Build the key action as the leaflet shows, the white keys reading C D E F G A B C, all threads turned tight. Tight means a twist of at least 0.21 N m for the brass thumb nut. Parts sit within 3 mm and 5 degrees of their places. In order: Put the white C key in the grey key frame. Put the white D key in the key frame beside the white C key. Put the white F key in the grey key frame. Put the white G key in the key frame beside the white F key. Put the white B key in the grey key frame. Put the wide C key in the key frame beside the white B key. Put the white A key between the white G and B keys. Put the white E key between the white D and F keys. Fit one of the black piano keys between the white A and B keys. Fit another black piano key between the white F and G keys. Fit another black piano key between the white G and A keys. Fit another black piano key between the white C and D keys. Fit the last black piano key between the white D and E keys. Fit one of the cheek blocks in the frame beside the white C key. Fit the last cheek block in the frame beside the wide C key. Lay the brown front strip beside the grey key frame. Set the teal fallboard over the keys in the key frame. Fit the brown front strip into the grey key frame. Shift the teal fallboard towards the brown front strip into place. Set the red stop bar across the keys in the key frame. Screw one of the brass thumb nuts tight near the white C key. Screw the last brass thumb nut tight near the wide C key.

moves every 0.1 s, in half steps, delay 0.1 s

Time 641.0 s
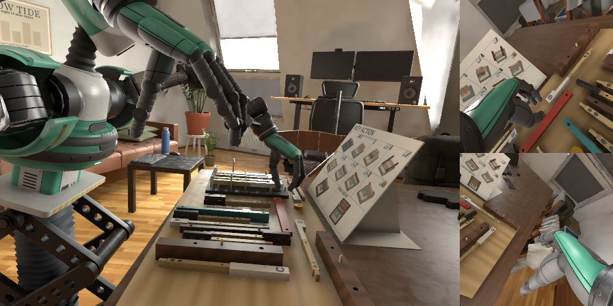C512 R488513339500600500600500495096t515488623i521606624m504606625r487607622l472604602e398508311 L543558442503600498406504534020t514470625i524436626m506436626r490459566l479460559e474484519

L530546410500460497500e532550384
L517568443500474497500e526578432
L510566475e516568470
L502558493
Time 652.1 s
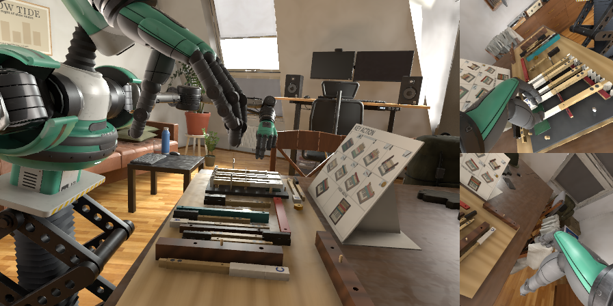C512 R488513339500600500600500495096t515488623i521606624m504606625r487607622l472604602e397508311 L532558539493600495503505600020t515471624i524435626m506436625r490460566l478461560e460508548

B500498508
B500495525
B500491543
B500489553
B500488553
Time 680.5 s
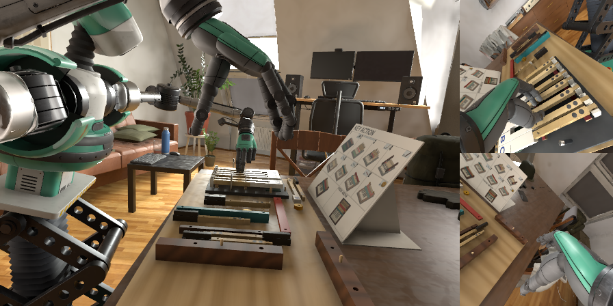C512 R504513353500600500599500513096t515488623i521606624m504606625r487607622l472604602e420508309 L514571533499600496501504600018t515470624i524434626m507438625r490458558l478459552e438509554

L498444501t500499500i500502500m500499500r500500502l500502502
L498440501r500500504l500501504
L500452500i500502500
L500472500r499500503l500500503
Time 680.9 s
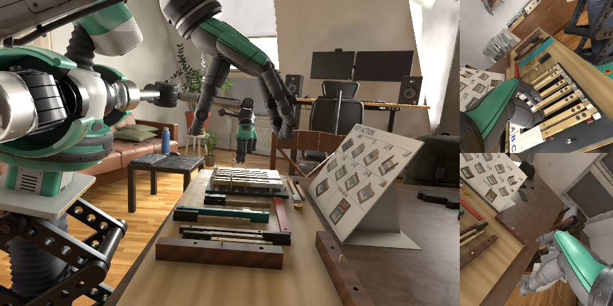C512 R504513353500600500599500513096t515488623i521606624m504606625r487607622l472604602e420508309 L514561533500600496501504600018t515469624i524436626m507437625r490458561l478460555e437506555

L500488500
Lt500501500r500500502l500500502
hold
Ll501500501
Lr500501501
B499502498
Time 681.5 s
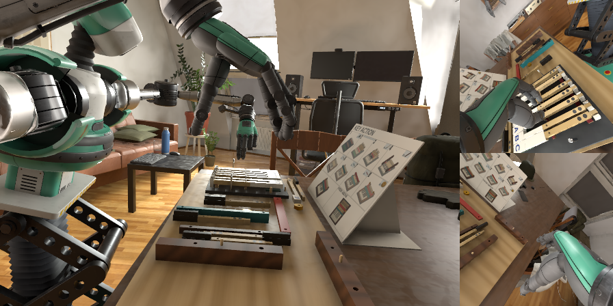C512 R504513353500600500599500513096t515488623i521606624m504606625r487607622l472604602e420508309 L514558533499600496501504600018t515470624i524436626m507437625r490458565l478460559e437505555

Lr500501501l500501501 B498507494
B496513489
B494519484
B491525480
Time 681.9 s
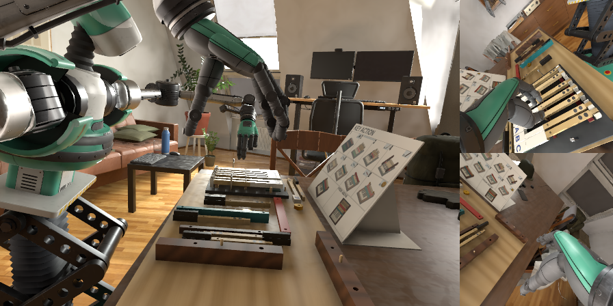C512 R501513353500600500599500511096t515488623i521606624m504606625r487607622l472604602e417508311 L515558533499600496503504600018t515470624i524436626m507437625r490460566l478461560e438505556

B490531475
L498498501 B488536470
B487540466
B486544462
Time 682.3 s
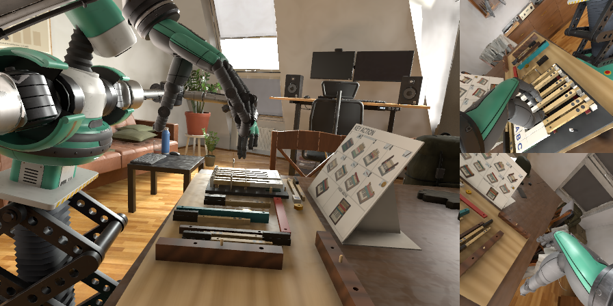C512 R489513358500600500600500503096t515488623i521606624m504606625r487607622l472604602e404508320 L516558536499600496510504599018t515470624i524436626m507437625r490460566l478461560e440505564

B486549459
B484553456
B483555454
B483557452
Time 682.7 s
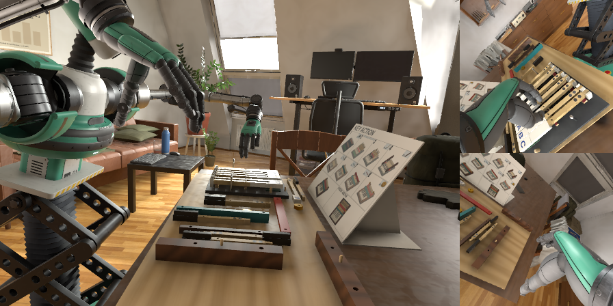C512 R472513366500600500600500492096t515488623i521606624m504606625r487607622l472604602e383508337 L519558540498600496521504598018t515470624i524436626m507437625r490460566l478461560e447505576

B483559450
B482560450
B481561449
B482561450
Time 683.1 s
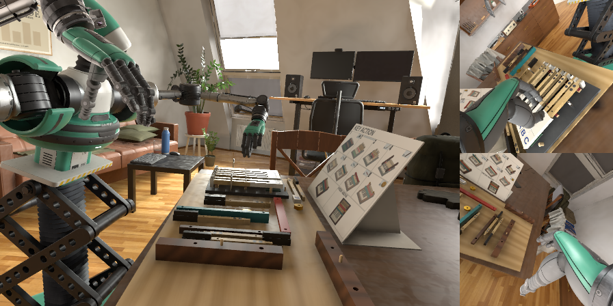C512 R452513378500600500598500478096t515488623i521606624m504606625r487607622l472604602e360508362 L522558543498600497535504594018t515470624i524436626m507437625r490460566l478461560e456505589

B482560450
B483558451
B483556452
B484553455
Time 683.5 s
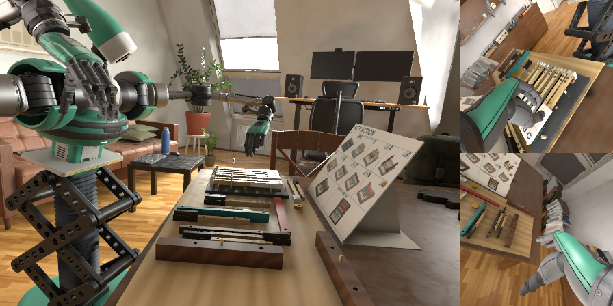C512 R434513393500600500594500465096t515488623i521606624m504606625r487607622l472604602e340508390 L527558547498600497547504588018t515470624i524436626m507437625r490460566l478461560e467505601

B484550458
B485547461
B487543465
B488538469
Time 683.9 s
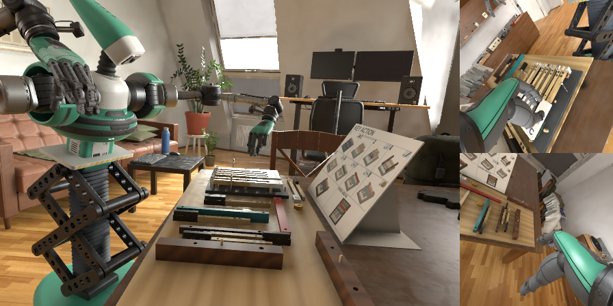C512 R420512407500600500589500454096t515488623i521606624m504606625r487607622l472604602e327508415 L530558549497600497557504582018t515470624i524436626m507437625r490460566l478461560e478505610

B490533472
B491527476
B493521482
B494515487
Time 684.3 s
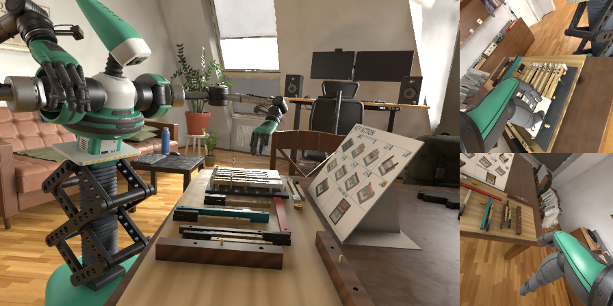C512 R413512417500600500585500448096t515488623i521606624m504606625r487607622l472604602e320508433 L533558550497600497563504577018t515470624i524436626m507437625r490460566l478461560e486505615

B497510492
hold
hold
hold
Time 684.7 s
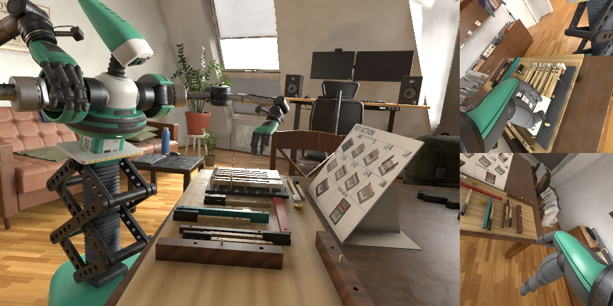C512 R411512420500600500584500446096t515488623i521606624m504606625r487607622l472604602e318508439 L534558551497600497565504576018t515470624i524436626m507437625r490460566l478461560e489505617

hold
hold
hold
hold
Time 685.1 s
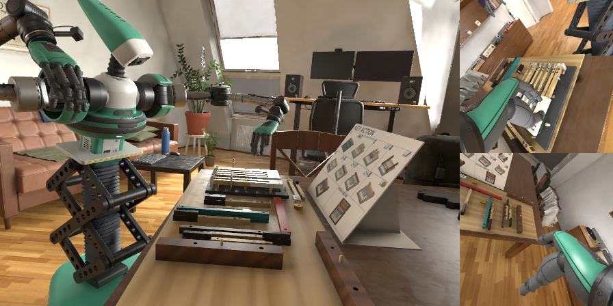C512 R411513419500600500584500446096t515488623i521606624m504606625r487607622l472604602e318508439 L534558551497600497565504576018t515470624i524436626m507437625r490460566l478461560e489505617

hold
hold
hold
L505500496500490500500
L512500492500478500500
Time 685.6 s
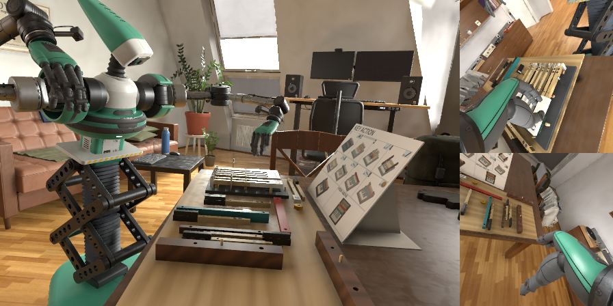C512 R411513419500600500584500446096t515488623i521606624m504606625r487607622l472604602e318508439 L534558551497600497564504576018t515470624i524436626m507437625r490460566l478461560e489505617

L521500487500460500500
L528498481500444500500
L534498475499432498500
L537498473499426498500e488492526
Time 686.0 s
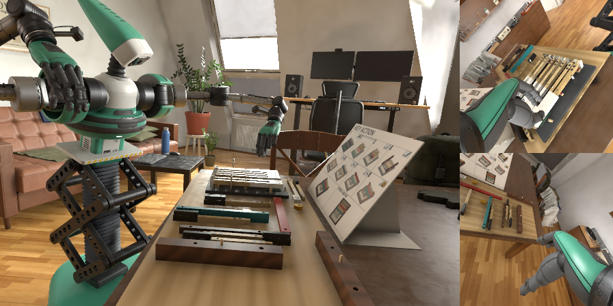C512 R411513419500600500584500446096t515488623i521606624m504606625r487607622l472604602e318508439 L539558547498600497538504592018t515470624i524436626m507437625r490460566l478461560e488505620

L540500473499424498500e489488523
L540498473499424498500e490488519
L540500473499424498500e492486512
L539498471499424498500e495480504
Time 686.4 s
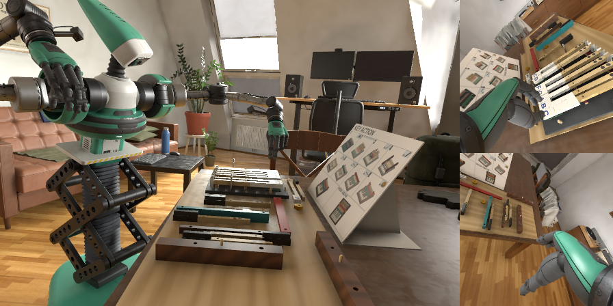C512 R411513419500600500584500446096t515488623i521606624m504606625r487607622l472604602e318508439 L547558542500600496487504599018t515470624i524436626m507437625r490460566l478461560e486504623

L539496471497424497500e501470492
L537500473500424497500e506472479
L539496471500424497500e509470468
L539500471500424497500e513476457
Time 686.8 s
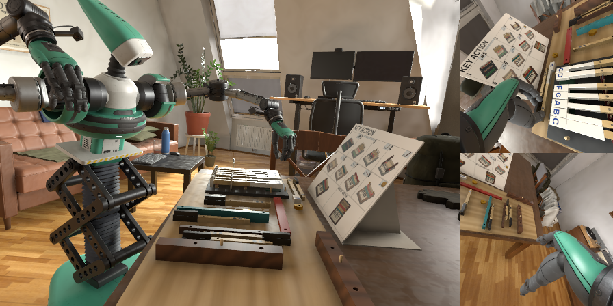C512 R411512419500600500584500446096t515488623i521606624m504606625r487607622l472604602e318508439 L555558537502600496439504579018t515470624i524436626m507437625r490460566l478461560e486499622

L542502472500424497500e515484447
L542500472500424497500e519484430
L539504471500426497500
L536514474502430496500
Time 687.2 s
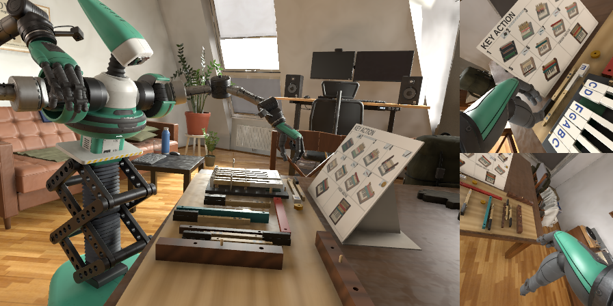C512 R411513419500600500584500446096t515488623i521606624m504606625r487607622l472604602e318508439 L563559531504600497408504539018t515470624i524436626m507437625r490460566l478461560e489495612

L530540479503444497500
L522560486502462499500
L510560494502480499500
L504542499e503510479
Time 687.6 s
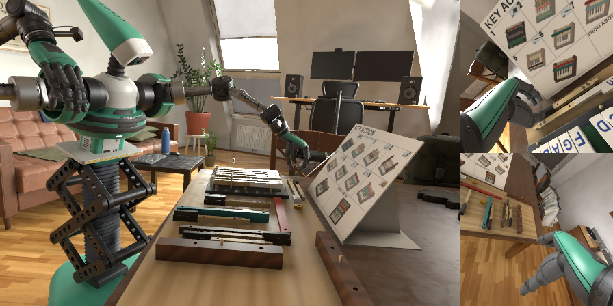C512 R411513419500600500584500446096t515488623i521606624m504606625r487607622l472604602e318508439 L568567527505600499400505506018t515470624i524436626m507437625r490460566l478461560e492497597

L500522500e501500489
Le500500497
hold
hold
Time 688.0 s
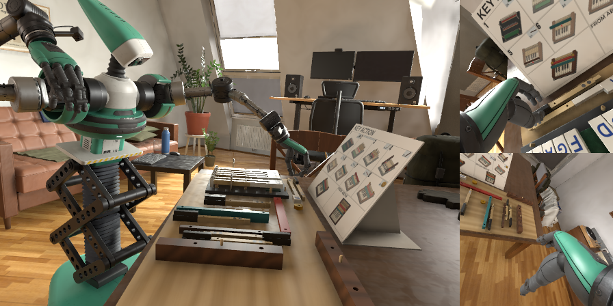C512 R411513419500600500584500446096t515488623i521606624m504606625r487607622l472604602e318508439 L568571527506600500400506504018t515470624i524436626m507437625r490460566l478461560e492498594

hold
L503508500500498500500
L506518498498498501500
L505524496
L503524497
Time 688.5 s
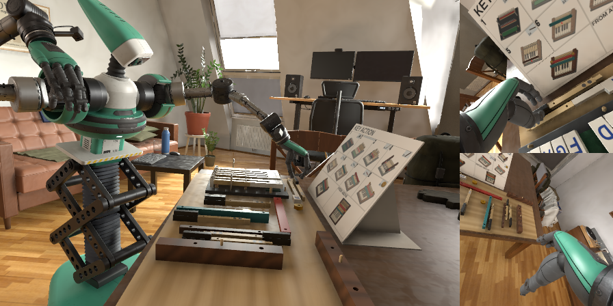C512 R411513419500600500584500446096t515488623i521606624m504606625r487607622l472604602e318508439 L569574527505600499400505503018t515470624i524436626m507437625r490460566l478461560e493500593

L500522500e503520497
L500520500e503524500
L501512502500500500500
hold
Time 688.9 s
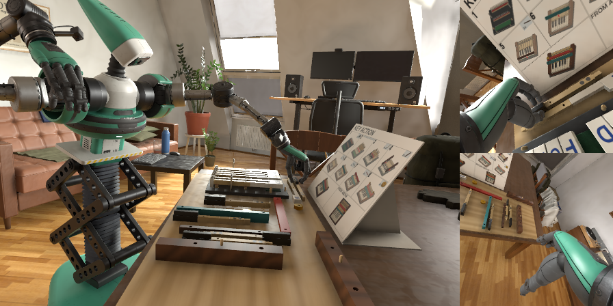C512 R411513419500600500584500446096t515488623i521606624m504606625r487607622l472604602e318508439 L569578527505600499400505503018t515470624i524436626m507437625r490460566l478461560e493503593

Lt500499500
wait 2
Lt500495500i500507499m500505500
hold
Lt500495500i500506500m500505500
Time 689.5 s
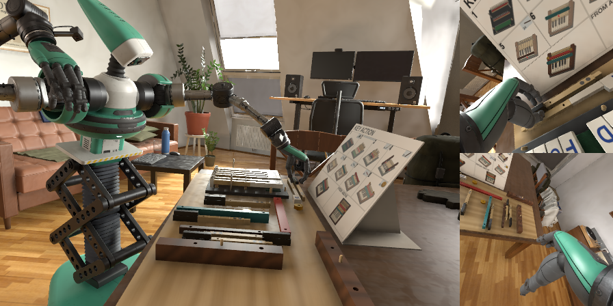C512 R411513419500600500584500446096t515488623i521606624m504606625r487607622l472604602e318508439 L569578527505600499400505503016t515469624i524438626m507438625r490460566l478461560e493504593

Lt500498500i500501500m500505500
L498506501t500498499i499502499m499502499
Lt501491497i499505498m499504498r500500498l501500498
Lt501485495i498508497m499506496r500500497
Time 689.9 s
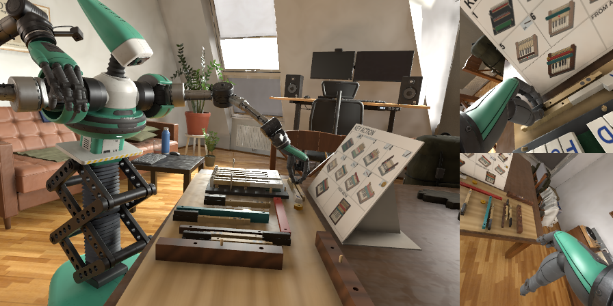C512 R411513419500600500584500446096t515488623i521606624m504606625r487607622l472604602e318508439 L570577527505600499400505503009t515466624i524442626m507442626r490460566l478461560e493504593

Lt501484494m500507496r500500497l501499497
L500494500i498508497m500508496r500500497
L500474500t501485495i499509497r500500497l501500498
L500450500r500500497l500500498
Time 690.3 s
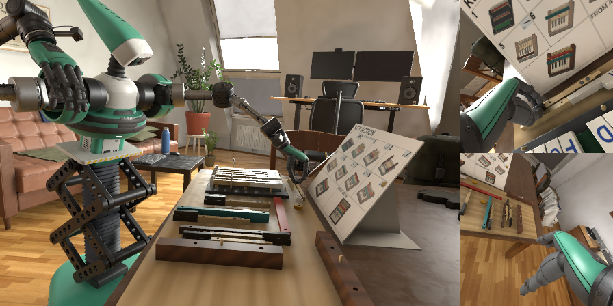C512 R411513419500600500584500446096t515488623i521606624m504606625r487607622l472604602e318508439 L569578527505600499400505503007t515464623i523443625m507442625r490460562l479460556e493504593

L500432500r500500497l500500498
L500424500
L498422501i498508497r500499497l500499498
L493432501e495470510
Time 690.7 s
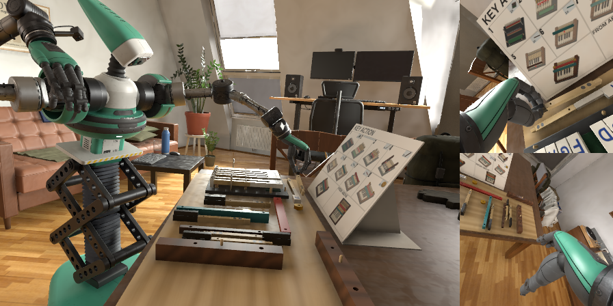C512 R411513419500600500584500446096t515488623i521606624m504606625r487607622l472604602e318508439 L569566527505600499400505503007t515465624i524443625m507443625r490460559l479460554e492499595

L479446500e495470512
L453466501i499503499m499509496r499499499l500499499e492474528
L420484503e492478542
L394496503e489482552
